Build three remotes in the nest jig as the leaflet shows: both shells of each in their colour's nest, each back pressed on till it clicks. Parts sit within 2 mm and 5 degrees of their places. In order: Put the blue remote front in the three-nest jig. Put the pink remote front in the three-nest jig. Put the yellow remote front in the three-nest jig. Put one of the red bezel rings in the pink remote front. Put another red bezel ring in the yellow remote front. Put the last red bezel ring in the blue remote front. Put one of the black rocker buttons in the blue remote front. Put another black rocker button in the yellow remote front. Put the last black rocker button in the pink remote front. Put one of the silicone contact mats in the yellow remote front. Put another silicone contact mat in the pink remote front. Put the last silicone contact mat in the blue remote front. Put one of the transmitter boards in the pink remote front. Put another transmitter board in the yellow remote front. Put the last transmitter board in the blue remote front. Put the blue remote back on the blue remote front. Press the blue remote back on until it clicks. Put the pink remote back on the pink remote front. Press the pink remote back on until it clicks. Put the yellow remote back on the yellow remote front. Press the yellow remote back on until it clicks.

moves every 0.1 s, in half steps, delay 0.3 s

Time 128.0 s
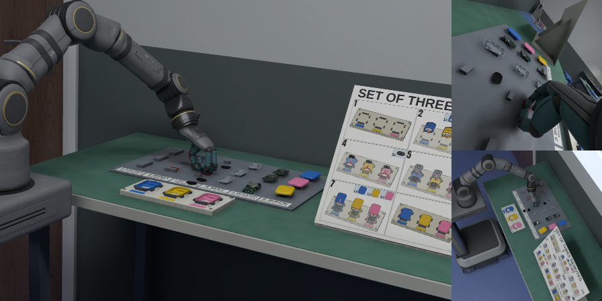C514 R491628679500600501573500431000t514531590i515549592m505537563e418541651

Rt500499500i500499500
Rt500501498i500497498m500500499
R500502500t501503497i501496497m500500497
hold
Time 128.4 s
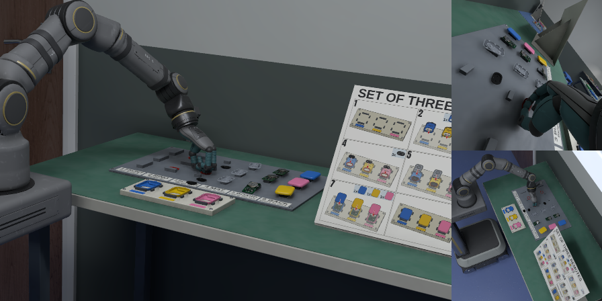C514 R491627679500600501573500431000t514533591i516544592m505537563e418541651

Rt501504498m500500497
Rm500500497
R501498498
R501494498m500500497
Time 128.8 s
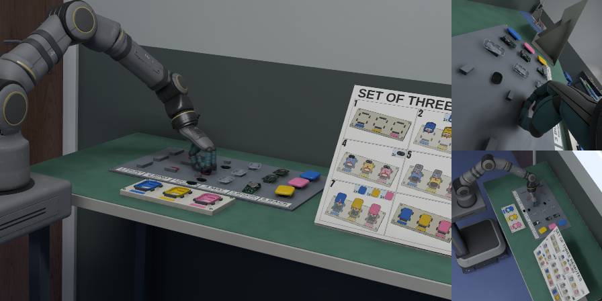C514 R491628679500600501573500431000t515533590i516543591m505537560e418541651

R501486498
R500474500
R501464498m500501498
R501460486502498501500
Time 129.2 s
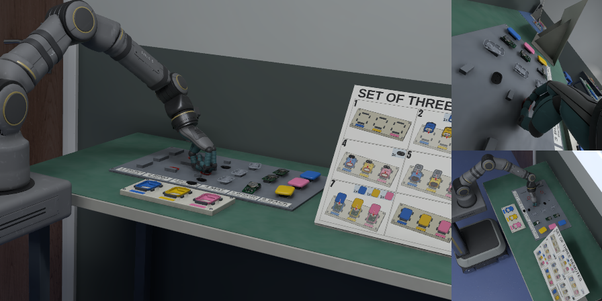C514 R491628679500600501573500431000t515533590i517543591m505537557e418541651

R501462464501496503500
R502470430502490505500
R504480396503486508500
R503490370505480510500
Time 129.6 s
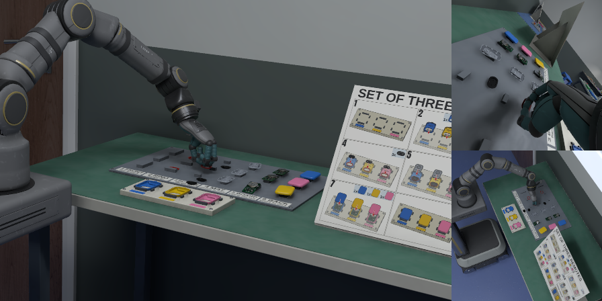C514 R491623678500600501573501431000t515533590i517543591m505538555e417538649

R502496357505478510500
R500498350505478510500
R501498348506478511500
R500500350506478511500
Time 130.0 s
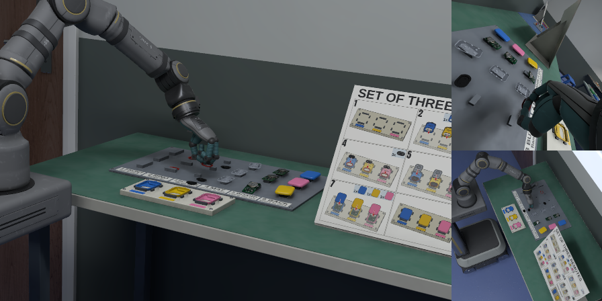C514 R491619664497600503577504437000t515533590i517543591m505538554e415529641

R501504354507478509500
R499510375505482508500
R500514401504486506500
R501514436
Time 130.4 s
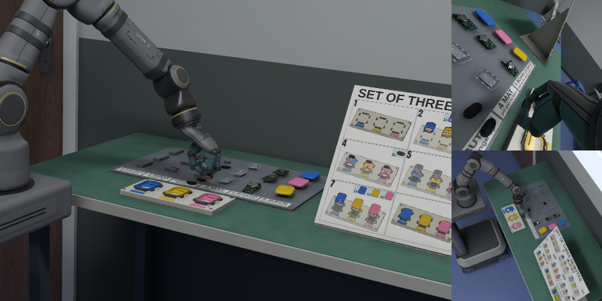C514 R491619640490599505584511447000t515533590i517543591m505538554e414521628

R500512466501494503500
R501508486
hold
hold
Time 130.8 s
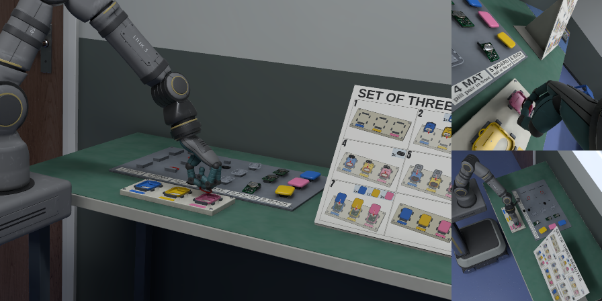C514 R491620624486599507588515455000t515533590i517543591m505538554e415519620

hold
hold
R501506503500498500500
R500514504
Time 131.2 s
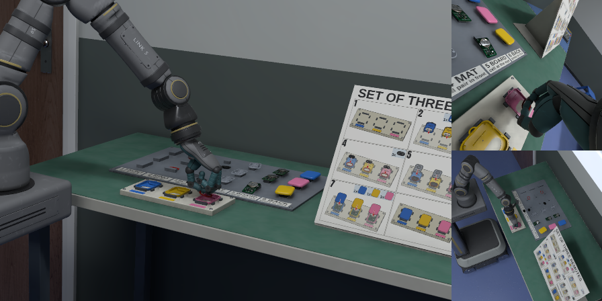C514 R491622621485599507589516456000t515533590i517543591m505538554e416519619

R500516504501496498500
R500514504
hold
R499504502500500500500
hold
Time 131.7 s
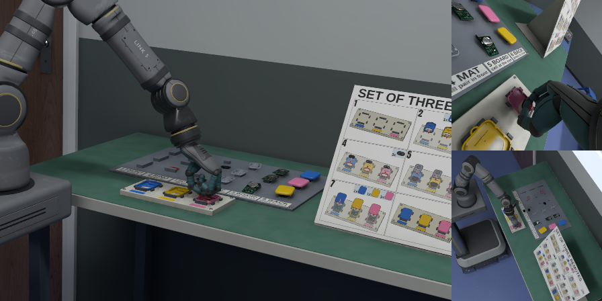C514 R491624622486599507589516458000t515533590i517543591m505538554e417519620

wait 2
R503500499
R504500500
hold
R503500499
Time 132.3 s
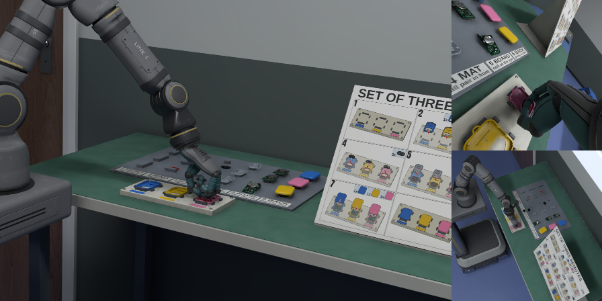C514 R491624622486599507589516458000t515533590i517543591m505538554e417520621

hold
hold
Rt500502499i500498499
Rt501500500i500499500
Rt500499500i500501500
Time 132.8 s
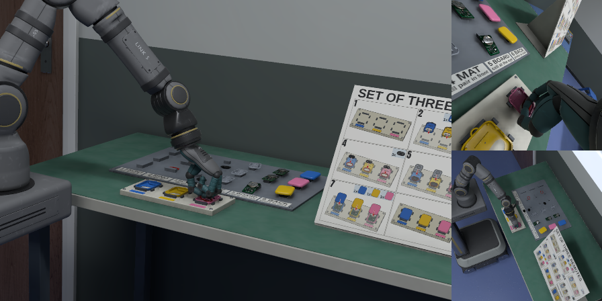C514 R492624622486599507589516458000t515533590i517543591m505538554e418520621

Rt500498500i500502500
Rt500497500i500503500
Rt500495500i500507500m500500502
Rt500494500i499508500m500499504
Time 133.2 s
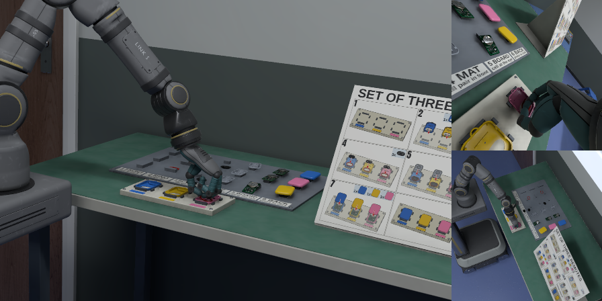C514 R492624622486599507589516458000t515533590i517544592m505538554e418520621

Rt499496500m500500505
Rm500500505
Ri499502500m500500504
R500496500
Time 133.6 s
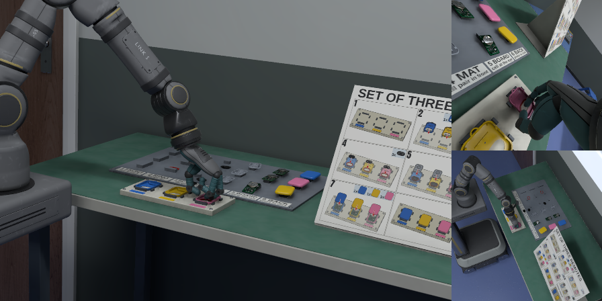C514 R492624622486599507589516458004t515527590i516551591m505537557e418520621

R500488500i499501500
R500484500
R501482503m500500501
R501486503i500499500
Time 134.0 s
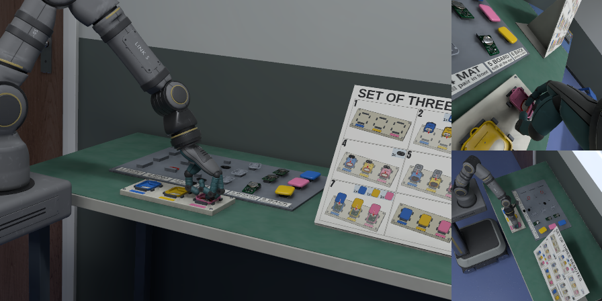C514 R492624622486599507589516458006t514526590i515553591m505537562e417520621

hold
hold
hold
hold
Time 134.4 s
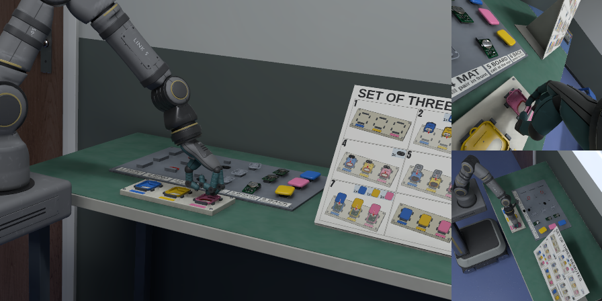C514 R492622622486599507589516458006t514526590i515553591m505537562e416519619

R500494500i500499500
R500488506t501503499i501496499m500500499
R498480527t500501500i500499500m500499500
R496478554499502497500t501504499i501496499m500500499
R490482591497502497500t500499501i500502501m500500501
R487488622496504494500
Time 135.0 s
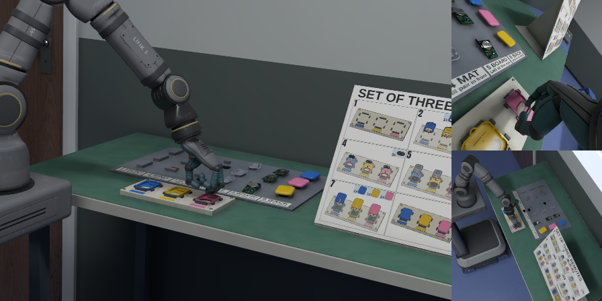C514 R492621622486599507589516458005t514527590i515552591m505537562e416518619

R483494644496504494500i499502501
R483498654497504492500e498524561
R481500658497506492500
R481500658497506492500
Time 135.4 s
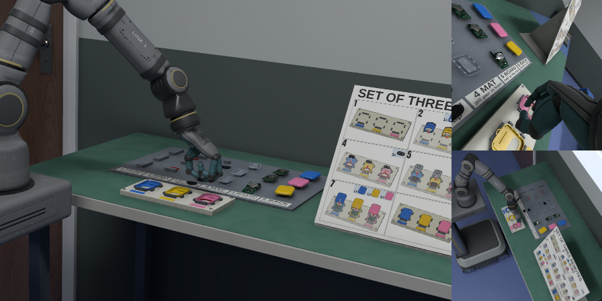C514 R490618634487599506589514457004t515528590i515551592m505537562e413519623

R481500658496504494500
R481502658496504494500
R481504660497504492500
R481506658497504492500
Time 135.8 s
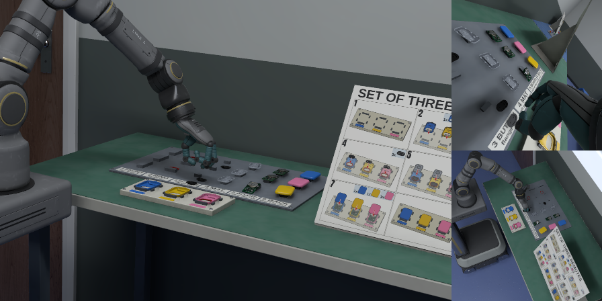C514 R488618658492600504588509454005t515527591i515552592m505537563e413523633

R481510658497504492500
R482516652498504493500
R483522631498504495500
R485524604500502496500
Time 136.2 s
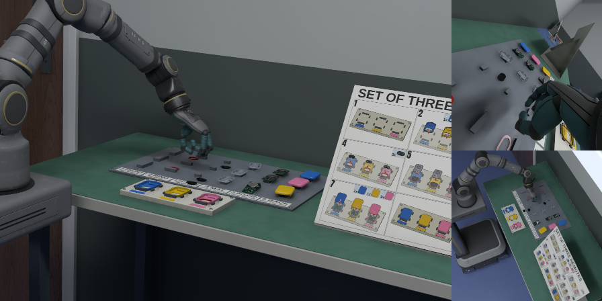C514 R486618680495600501587505452005t515527591i515552592m505537563e413532645

R491520567
R494516536501500498500
R499510514
hold
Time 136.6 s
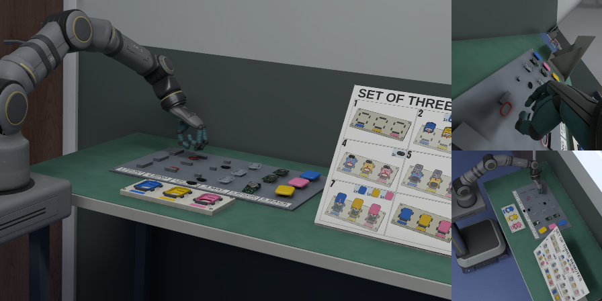C514 R483620703498600499586501449005t515527591i515552592m505537563e415548657

hold
hold
hold
hold
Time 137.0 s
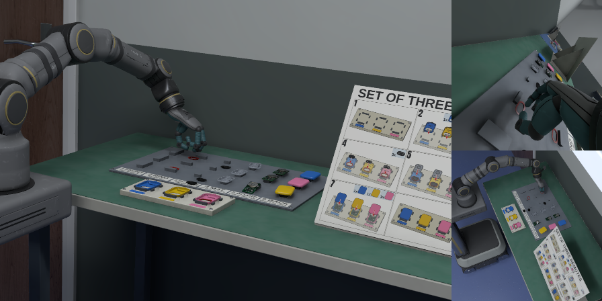C514 R482623710499600499586500449005t515527591i515552592m505537563e416553659

hold
R503498499
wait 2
R497510501501500498500
R497520503503500499500
R497526503
R497522501
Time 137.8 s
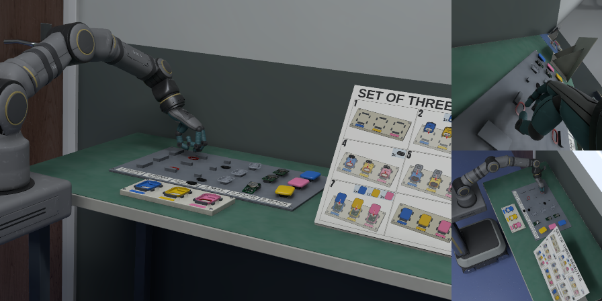C514 R482623710499600499586500449005t515527591i515552592m505537563e416553659

R498516499
hold
hold
hold
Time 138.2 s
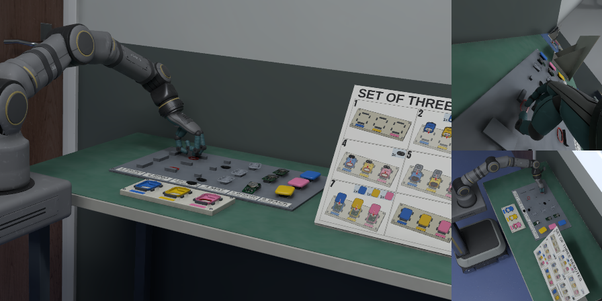C514 R482626710500600500586500449005t515527591i515552592m505537563e416554660

hold
Rt500506500i501495500
hold
Ri501495500
Rt500503500i500495500
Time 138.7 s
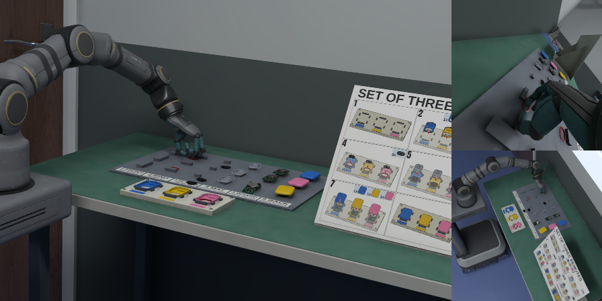C514 R481627710500600501586500449005t515527591i515552592m505537563e416555660

Rt500503500i500495500
Rt500503500i500496499
Rt500499499i500499499
Rt501501498i501497498m500500499
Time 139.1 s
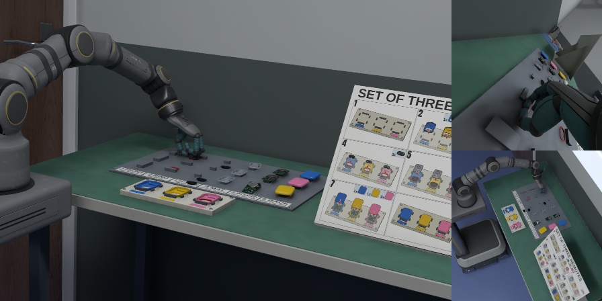C514 R481627710500600501586501449000t515532591i516546592m505537563e416555660

Rt501503497i501496497m500500497
hold
Ri500497498m500500497
Rm500500497
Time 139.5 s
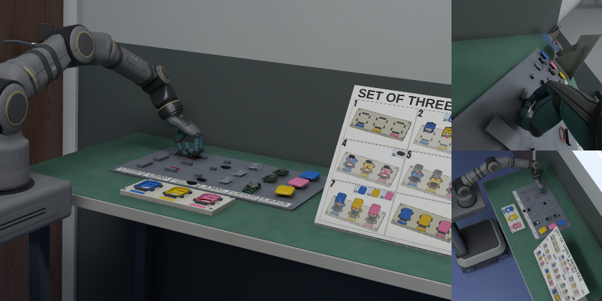C514 R481627710500600501586501449000t515533590i516544592m505537563e416555660

hold
R503496499m500500497
R503488499
R502484501
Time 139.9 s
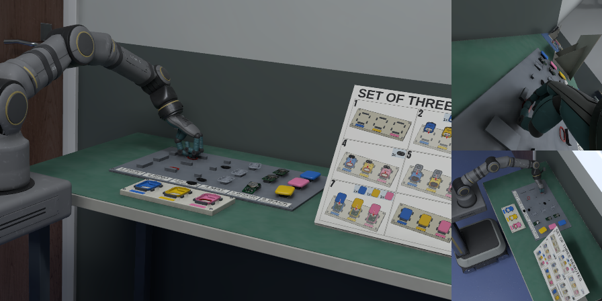C514 R481627710500600501586501449000t515533590i516543591m506537559e416555660

R500484500t500503499m500500498
hold
R501494498
hold
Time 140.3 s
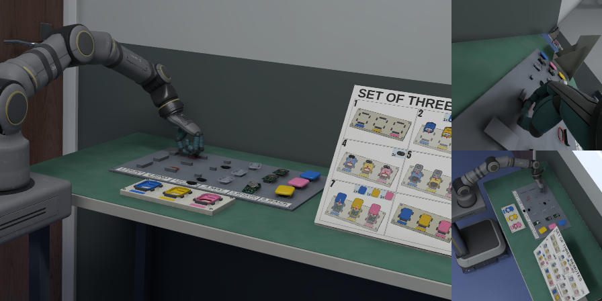C514 R482627710500600501586501449000t515533590i516543591m506537556e416554660

hold
R500498500
hold
hold
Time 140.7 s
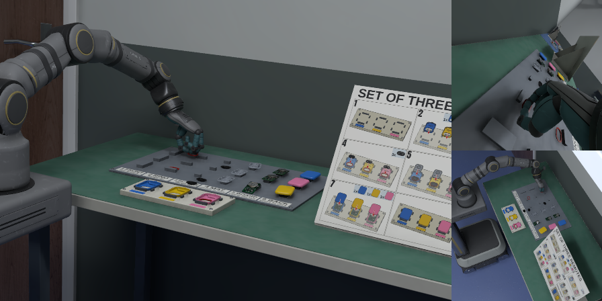C514 R482625710500600501586501449000t515533590i516543591m506537554e415554659

hold
R501492498
R501486498
R501476498
R501470496
R500470483500498500500
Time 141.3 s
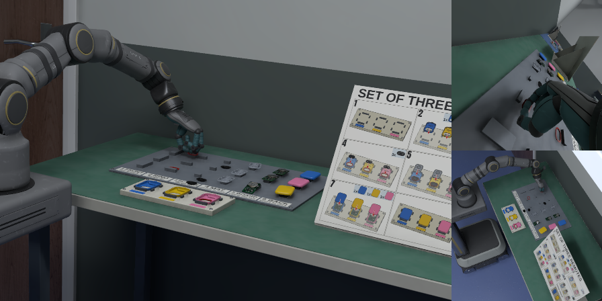C514 R481625710500600501586501449000t515533590i516543591m506537554e415553659

R498476461
R495482419501496503500
R493490381502494505500
R490494350503492508500e478388419
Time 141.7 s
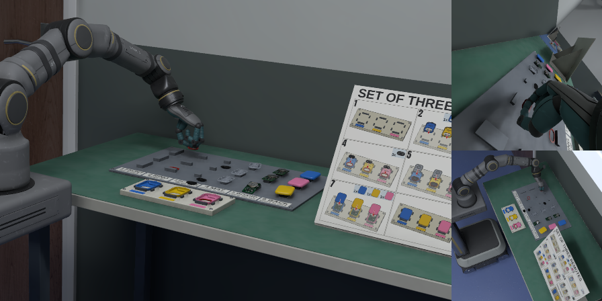C514 R482620709500600501586500450000t515533590i516543591m506537554e415551658

R487498334503492510500e480396408
R485500324503492510500t500504498m500501500e482408403
R483500322503492510500
R483500322503492510500
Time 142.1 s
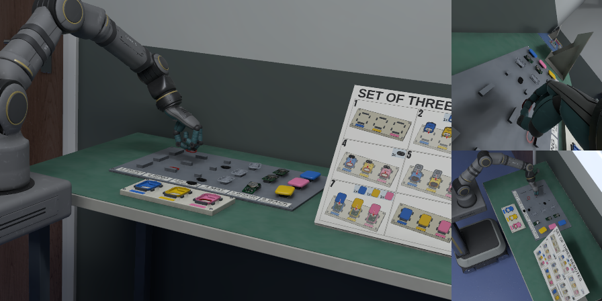C514 R481618691498600502588503453000t515533590i516543591m506537554e411536650

R485500323500492511500
R485504324500492511500
R484506331503494510500
R486510355503494508500
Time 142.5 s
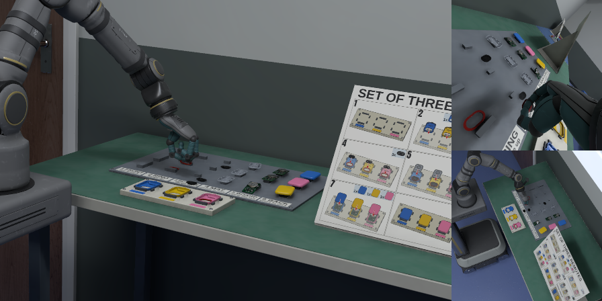C514 R478618663493600504590508457000t515533590i516543591m506538554e408522634

R489514386502496507500
R492516426
R496514460
hold
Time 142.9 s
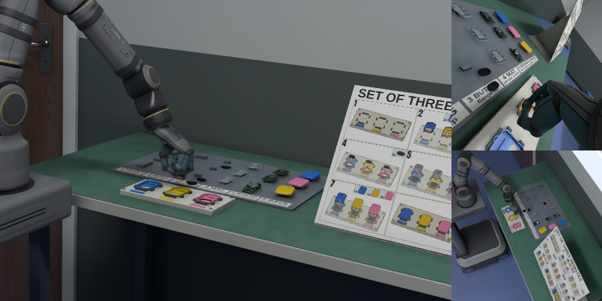C514 R476619637488599505591513461000t515533590i516543591m506538554e405515620

Rt499502499i500498500
Ri500499500m500499501
Rm500499502
Rt500503499i500498499
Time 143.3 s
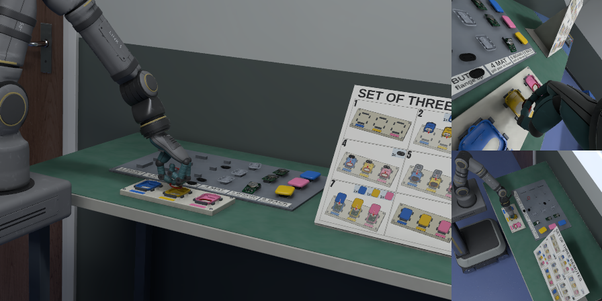C514 R475621630487599505591514462000t515533590i516543591m506538554e405515617

hold
hold
hold
R501502503
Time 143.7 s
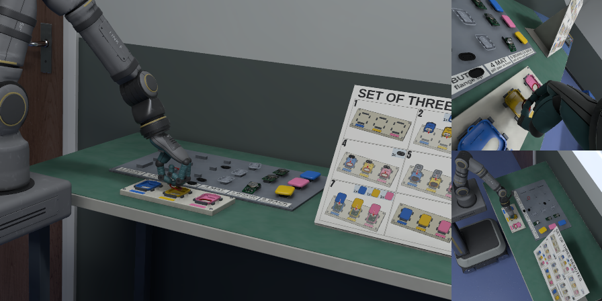C514 R475621630487599505591514461000t514533590i516543592m506537556e405515617

hold
hold
hold
hold
R499506502502504501500
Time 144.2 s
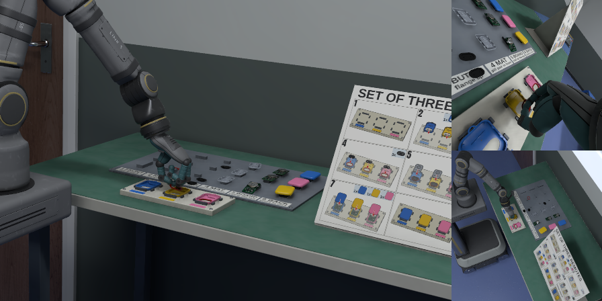C514 R475622630487599505591514461000t514533590i516544592m506537556e406515617

R499514504503508499500
R499516504
R499516504
hold
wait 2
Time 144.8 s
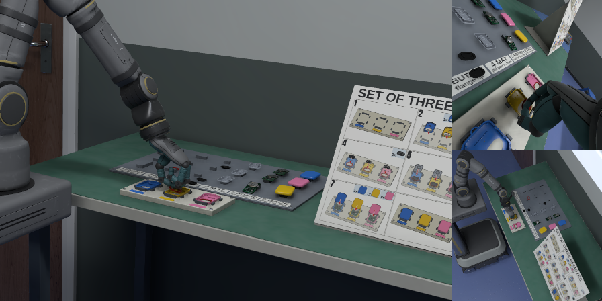C514 R475623630487599506590514459000t514533590i516544592m506537556e406515619

hold
R503500499
R504500500
hold
hold
